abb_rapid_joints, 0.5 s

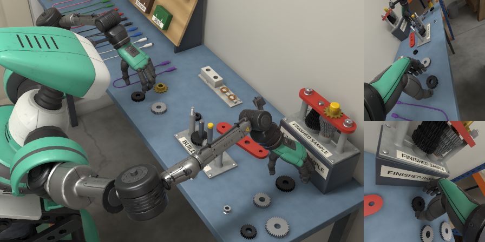R joints -26 133 59 78 85 -67 51, 740 -332 47, 1 -1 -100, 94 -35 2, 63, tips 15 8 124, 21 86 126, 4 86 125, -12 86 122, -28 88 109. L joints 115 78 -55 137 107 -73 10, 442 146 52, 2 -3 -100, -59 80 -4, 56, tips 15 -11 124, 21 -82 126, 4 -82 125, -12 -83 122, -27 -85 109. Torso joints 28. Base. Camera 206 -1052 1001, 23 70 -67, 95 -31 1
T_ROB_R: MoveAbsJ [-26.0,132.7,59.0,78.1,84.8,-66.6,50.8], vmax, fine, tool0;
T_ROB_R: g_MoveTo 62.5;
T_ROB_R: Set_thumb [14.8,8.1,124.5];
T_ROB_R: Set_index [20.8,85.5,125.6];
T_ROB_R: Set_middle [4.1,85.8,125.3];
T_ROB_R: Set_ring [-12.1,86.3,121.6];
T_ROB_R: Set_little [-28.0,87.7,109.4];
T_ROB_L: MoveAbsJ [114.6,77.6,-55.3,136.5,107.2,-73.0,9.6], vmax, fine, tool0;
T_ROB_L: g_MoveTo 56.4;
T_ROB_L: Set_thumb [15.4,-10.9,124.4];
T_ROB_L: Set_index [21.1,-82.3,125.6];
T_ROB_L: Set_middle [3.6,-82.2,125.0];
T_ROB_L: Set_ring [-12.3,-82.8,121.8];
T_ROB_L: Set_little [-27.4,-84.7,109.4];
Set_torso [27.7];
Set_base [0.0,0.0,0.0];

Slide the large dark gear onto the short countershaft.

T_ROB_R: MoveAbsJ [-27.7,130.5,56.9,81.7,82.1,-63.1,53.7], vmax, fine, tool0;
T_ROB_R: Set_thumb [15.2,8.4,124.5];
T_ROB_R: Set_index [21.0,84.9,125.6];
T_ROB_R: Set_middle [4.1,85.9,125.3];
T_ROB_R: Set_ring [-12.1,86.7,121.6];
T_ROB_L: g_MoveTo 56.7;
T_ROB_L: Set_thumb [15.4,-11.0,124.4];
T_ROB_L: Set_index [21.1,-82.5,125.6];
T_ROB_L: Set_middle [3.6,-82.2,124.9];
T_ROB_L: Set_ring [-12.3,-83.0,121.8];
T_ROB_L: Set_little [-27.0,-84.3,109.5];
Set_base [0.0,-0.1,0.0];
